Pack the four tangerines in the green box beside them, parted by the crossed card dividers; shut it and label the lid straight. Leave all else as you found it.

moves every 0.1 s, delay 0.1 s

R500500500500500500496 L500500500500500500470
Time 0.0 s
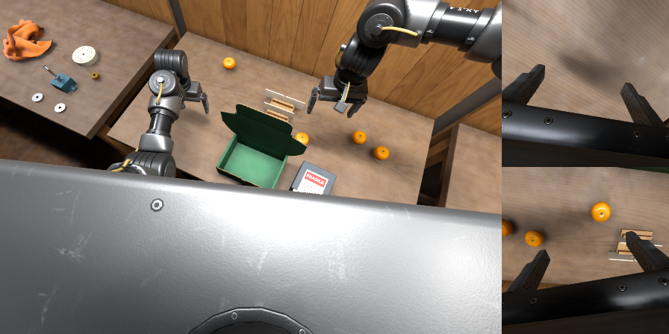C570 R558647347500600500401500511110e607559317 L444677370500600500401500511110e439629293 E507570

R500500501501494499500e498494502 L498499502502504503500
R500501502502484498491e494486505 L495497505506512507460
R499501503502475497500e492482506 L491495508509519510460
R499502504503470496494 L489494511511523512460
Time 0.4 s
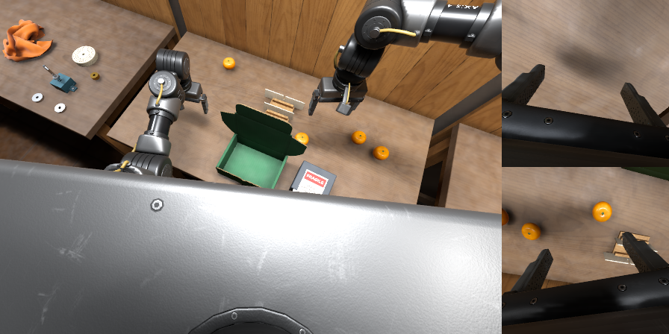C570 R558648348502600502400503491101e604555318 L442676372492599508404490526110e434630292 E507570

R499503505503467496500 L489492513511526515500
R500503505503466496495 L489492512510527516500
R501503505503465496500e497492502 L489492512508527517460
R500502505504465496494 L489492513507527517460
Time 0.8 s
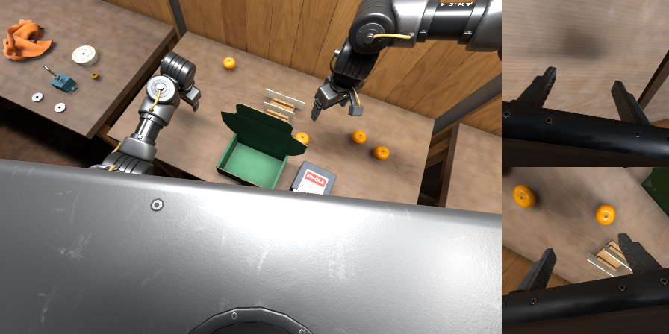C570 R558648350506599509417510445090e602552320 L438672378476593528426464557070e420629291 E507570

R498502506504465496500 L489491513506526518460
R498502505503465496494 L489492513505526519460
R499502505503466496500 L489492513503526519460
R499502505504465496500 L490491513502526519500
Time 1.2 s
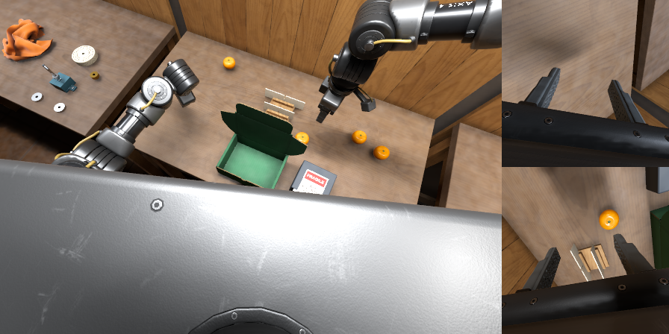C570 R558649352505599517456517412078e603550320 L433668383466582546465443575070e405622296 E507570

R499503505503466495500e499494500 L491491513501526520500
R499503505503466493500e495493502 L490492513500525521472
R499503506503466491500e492494503 L489493513498525521500
R499503505502466489497e490495504 L490494512497525521500
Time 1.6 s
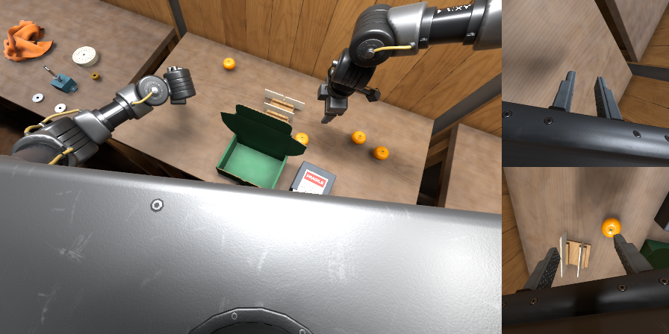C570 R557651354504597523505523403078e601549321 L429665389463571560513440579028e394609305 E507570

R500501506503467488497e489493505 L490492513496525521500
R500502505503467488500e490495504 L490493513496525521500
R500503504502467489500e496502502 L491493512496525520500e492483510
R499502504502467489500e499505500 L491493512495525520500e488469515
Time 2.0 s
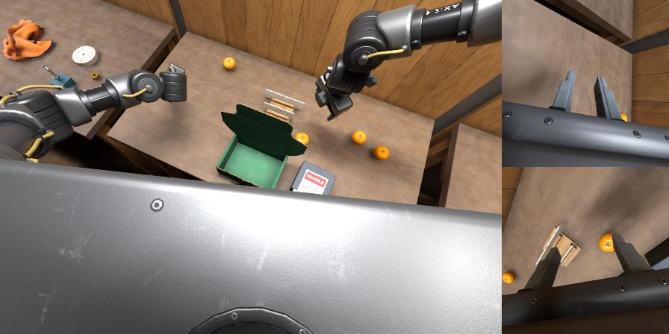C570 R557652357508595530554521418075e597547322 L425662394466563570557455569028e388598312 E507570

R499502505503467489500e500504500 L491495512495526520500e494476514
R499502505503467488500e503507499 L490493514495526520500e491463517
R499503505503467488500 L491498511494527518500
R499502505503467489500e506505497 L490495514495527517500
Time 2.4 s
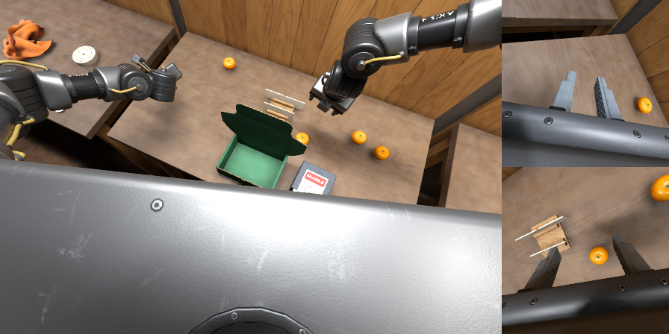C570 R557653359508592537588511454075e598550322 L421660400476560576588481543028e384583319 E507570

R499502504502470490500e507507496 L492499510496524515500
R499502503502476492500 L495497508497519512500
R500501502501485495500 L497498505498512508500
hold
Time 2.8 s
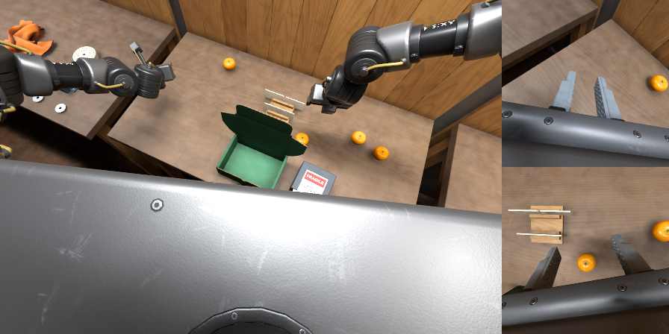C570 R556655360505591542599501488075e600552321 L419660404487560579599500516028e382577320 E507570

R499500501500499499500 L500500500500501500500
R500500500
hold
B500500496
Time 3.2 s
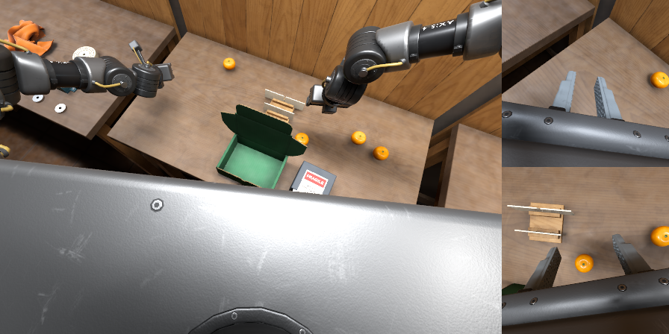C570 R556654360505591542599499489075e600551321 L419660404488560579599500515028e382576320 E507570

B500500486
B500500472
L503500500 B500500458
R503500500 B500500448
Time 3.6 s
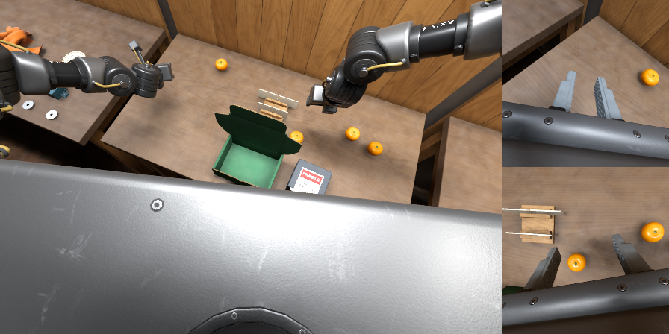C570 R557654360505591542599499488075e600551321 L419660404488560579599499515028e382576320 E507570

L503499501 B500500438
R502500499 L502499500 B500500432
B500500427
L500500499500501500500 B500500426
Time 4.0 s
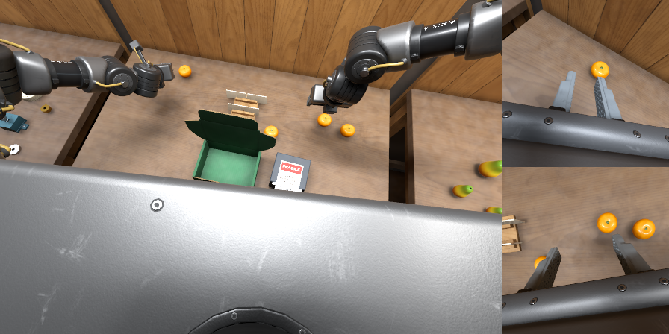C570 R557654360505591542599500488075e600551321 L419660404488560579599500515028e382577320 E507570

L500500500 B500500427
B500500431
B500500437
B500500447
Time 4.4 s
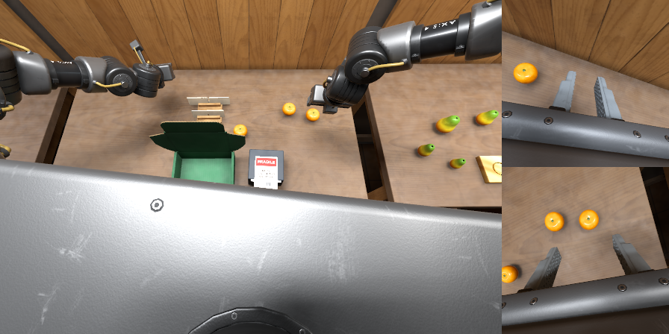C570 R557655360505591542599500488075e598551323 L419660404489560579599500515028e380577317 E507570

B500500458
R498499500 L498500499 B500500471
L497500499 B500500485
R497500500 L496500498500499500500
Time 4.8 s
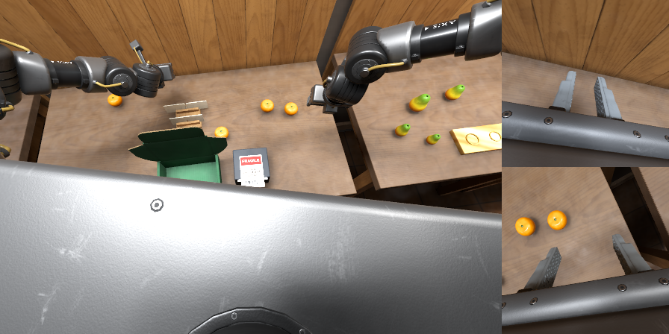C570 R556654360505591542599500488075e599551321 L419660404488560579599500515028e381577320 E506570

hold
hold
hold
hold
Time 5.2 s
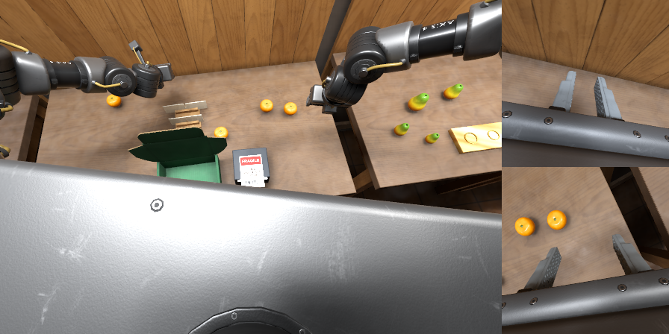C570 R556655360505591542599500488075e600552321 L419660403488560579599500516028e382576320 E507570

E501498
E506481
E516453
E525426
